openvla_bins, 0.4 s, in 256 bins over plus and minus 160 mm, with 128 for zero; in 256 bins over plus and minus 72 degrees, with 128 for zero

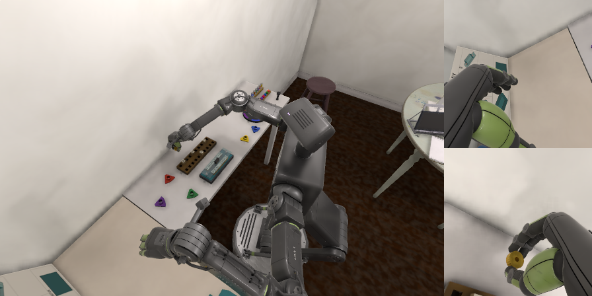R -251 3 1292, 0 64 77, -74 -52 43, 17, tips 15 33 123, 23 65 125, 7 64 125, -10 42 56, -22 42 51. L -156 288 681, 0 64 77, 94 25 -21, 96, tips 15 12 123, 21 -106 124, 4 -106 125, -13 -107 122, -28 -104 102. Base. Camera 1087, 0 -64 -77

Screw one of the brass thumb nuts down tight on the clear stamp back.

178 157 101 129 105 101 5 128 128 128 128 128 128 128 128 128 128 128 128 128 128 128 128 128 128 128 128 128 255 128 128 128 128 128 128 128 128 128 128 128 128 128 128 128 128 128 128
